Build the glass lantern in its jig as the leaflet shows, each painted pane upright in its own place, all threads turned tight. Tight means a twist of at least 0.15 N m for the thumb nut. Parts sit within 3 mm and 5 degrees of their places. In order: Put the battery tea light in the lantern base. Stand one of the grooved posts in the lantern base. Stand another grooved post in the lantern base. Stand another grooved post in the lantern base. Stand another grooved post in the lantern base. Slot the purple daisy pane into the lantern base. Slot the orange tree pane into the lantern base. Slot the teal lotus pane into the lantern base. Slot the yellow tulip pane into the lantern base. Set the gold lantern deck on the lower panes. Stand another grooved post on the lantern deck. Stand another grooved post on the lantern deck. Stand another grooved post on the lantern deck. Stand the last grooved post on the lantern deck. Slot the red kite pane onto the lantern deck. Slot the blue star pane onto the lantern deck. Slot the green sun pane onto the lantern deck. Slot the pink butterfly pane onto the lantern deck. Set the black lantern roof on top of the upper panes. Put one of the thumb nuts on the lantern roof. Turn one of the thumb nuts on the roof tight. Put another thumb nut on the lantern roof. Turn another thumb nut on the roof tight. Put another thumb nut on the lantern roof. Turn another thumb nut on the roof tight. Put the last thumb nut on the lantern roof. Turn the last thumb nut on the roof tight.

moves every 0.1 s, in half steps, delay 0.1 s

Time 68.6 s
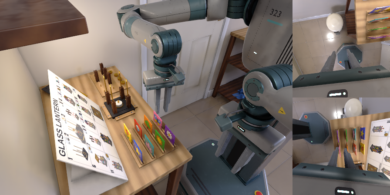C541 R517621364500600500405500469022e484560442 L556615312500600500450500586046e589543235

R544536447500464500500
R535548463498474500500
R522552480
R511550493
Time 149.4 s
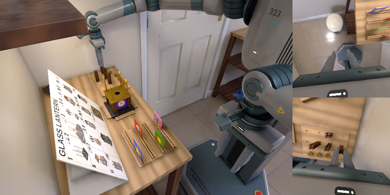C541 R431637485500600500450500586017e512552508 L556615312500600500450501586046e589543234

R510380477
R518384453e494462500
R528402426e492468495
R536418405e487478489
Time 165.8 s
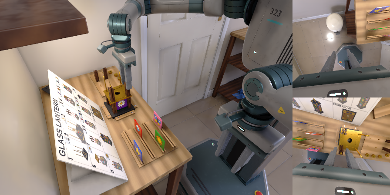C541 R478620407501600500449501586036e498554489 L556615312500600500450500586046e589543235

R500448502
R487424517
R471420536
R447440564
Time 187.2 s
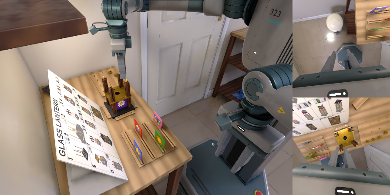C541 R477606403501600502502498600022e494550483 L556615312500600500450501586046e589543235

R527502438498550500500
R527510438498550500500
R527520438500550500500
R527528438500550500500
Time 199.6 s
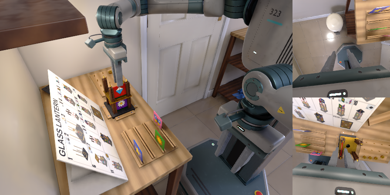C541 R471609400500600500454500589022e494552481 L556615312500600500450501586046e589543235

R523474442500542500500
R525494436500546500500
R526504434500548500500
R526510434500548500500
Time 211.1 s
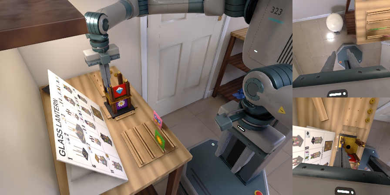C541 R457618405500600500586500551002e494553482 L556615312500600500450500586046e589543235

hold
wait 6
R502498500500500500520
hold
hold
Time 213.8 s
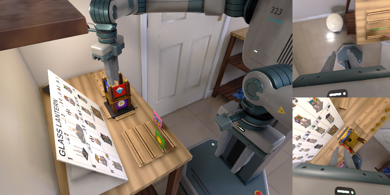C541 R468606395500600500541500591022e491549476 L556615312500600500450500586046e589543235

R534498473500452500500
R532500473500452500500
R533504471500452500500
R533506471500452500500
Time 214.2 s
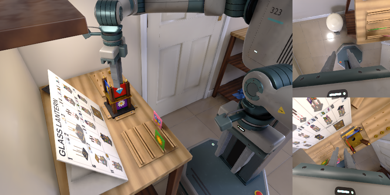C541 R473606390500600500514501599022e490550472 L556615312500600500450500586046e589543235

R533510471500452500500
R535510471500450500500
R534512473500450500500
R532512473500452500500
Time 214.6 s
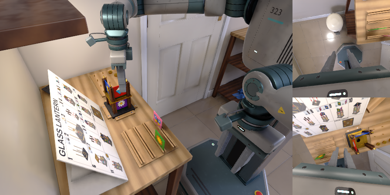C541 R478608385500600500486500599022e488551468 L556615312500600500450500586046e589543235

R533512471500452500500
R533512471500452500500
R533512471500452500500
R532512473500452500500e493502469
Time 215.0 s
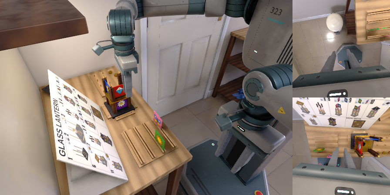C541 R483611380500600500458500591022e487553464 L556615312500600500450500586046e589543235

R532512473500452500500
R532510473500452500500
R533510471500452500500
R532512473500452500500
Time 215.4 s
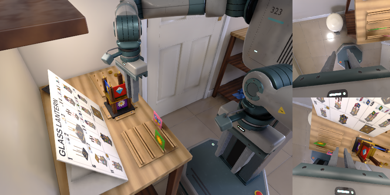C541 R488613375500600500435500576022e486553459 L556615312500600500450500586046e589543235

R532512473500452500500
R532512473500452500500
R532512473500452500500
R535512471500452500500
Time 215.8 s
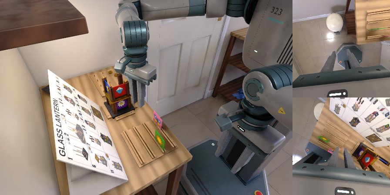C541 R493615371500600500416500555022e485555454 L556615312500600500450500586046e589543235

R533512471500452500500
R533512471500452500500
R532512473500452500500
R532512473500452500500
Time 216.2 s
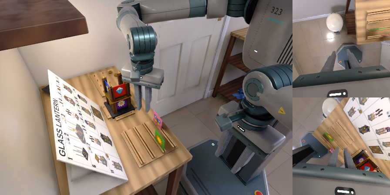C541 R498618366500600500404500529022e485556448 L556615312500600500450500586046e589543235

R532512473500452500500
R532512473500452500500
R532512473498452500500
R532512473498452500500e499502466
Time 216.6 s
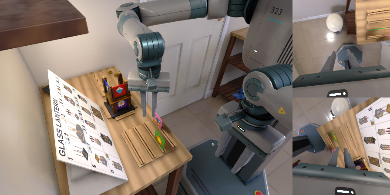C541 R504620361500600501400500501022e484558442 L556615312500600500450500586046e589543235

R532512473500452500500
R532512473500452502500
R532512473500452500500
R530514474500454500500
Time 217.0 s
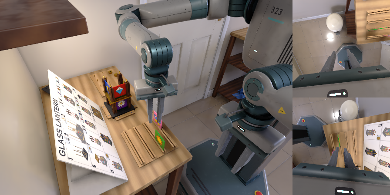C541 R509622356500600500404500473022e484558436 L556615312500600500450500586046e589543235

R526526480500462500500
R519536486498472500500
R513532493498484500500
R506518497
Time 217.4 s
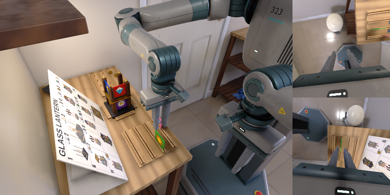C541 R512626353500600501411500455022e484560432 L557615312500600500450500586046e589543235

hold
hold
hold
hold
hold
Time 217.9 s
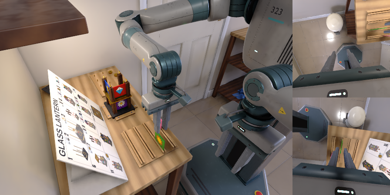C541 R513629352500600500412500452022e485561432 L556615312500600500450500586046e589543235

R500498502
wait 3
R502516502
R502530502
R502530502
hold
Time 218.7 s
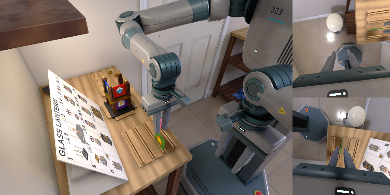C541 R513632352500600500412500452022e485564432 L557615312500600500450500586046e589543235

hold
hold
hold
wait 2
R502516502
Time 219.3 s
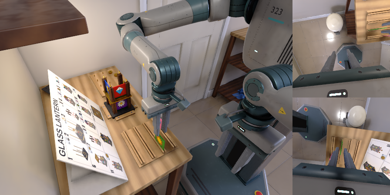C541 R513633352500600500412500452022e485564432 L557615312500600500450500586046e589543235

R502532502
R502544502
R502542502
R500528502
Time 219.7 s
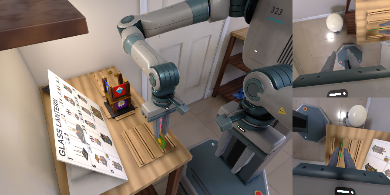C541 R513639352500600500412500452022e486568433 L556615312500600500450500586046e589543235

hold
hold
hold
R502498500500498500478
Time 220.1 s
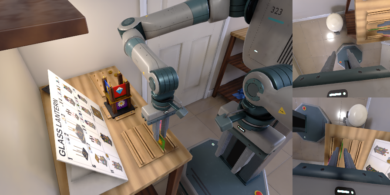C541 R513641352500600500412500452022e487569433 L557615312500600500450500586046e589543235

hold
hold
R502498502
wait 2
R502476502
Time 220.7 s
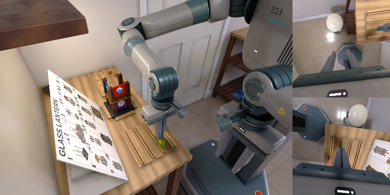C541 R513641352500600500413500451002e487569433 L556615312500600500450500586046e589543235

R502450502
R502416502
R498394506
R488382521e482424519
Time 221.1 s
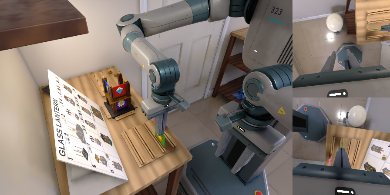C541 R513630353500600500413500451002e485563433 L556615312500600500450500586046e589543235

R474386544
R458402569
R447416586
R440428597
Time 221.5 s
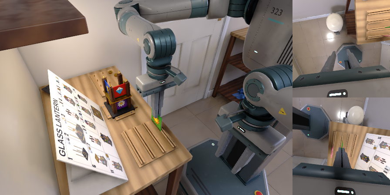C541 R506613362500600500413500451002e483551443 L557615312500600500450500586046e589543235

R438434599500498500500
R435436601500498500500
R435436601
R435438601
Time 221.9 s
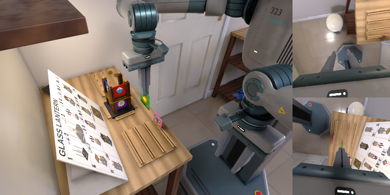C541 R495602378500600499413500450002e486544463 L556615312500600500450500586046e589543235

R435444603500498500500
R433458605
R431472609498498500500e542484596
R431488609e545490592
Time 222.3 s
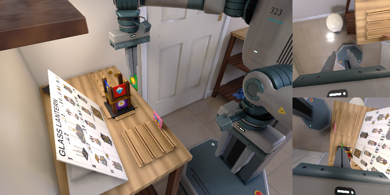C541 R484594396501600498414500449002e492541480 L556615312500600500450500586046e589543235

R433496605
R444504590
R458508569500500500500
R474512544
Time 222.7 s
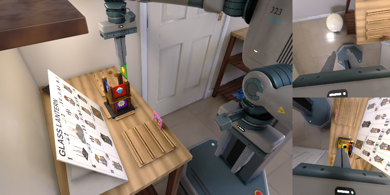C541 R475595410502600498414500449002e498540491 L556615312500600500450500586046e589543235

R488516523
R495520508
R500522502
R502516500
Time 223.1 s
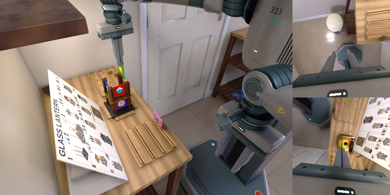C541 R472598415502600498414500449002e501542495 L556615312500600500450500586046e589543235

hold
hold
R504498498
hold
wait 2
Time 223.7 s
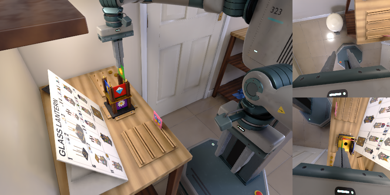C541 R472600415502600498414500449002e501542495 L556615312500600500450500586046e589543235

hold
R504496496
hold
hold
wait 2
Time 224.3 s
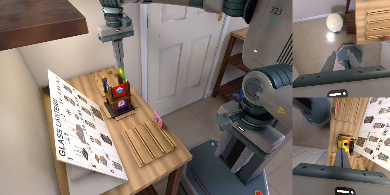C541 R472600414502600498414500449002e501542495 L556615312500600500450500586046e589543235

R502498500
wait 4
R504498500
R508498505
R511500507
R509502507
R508504503
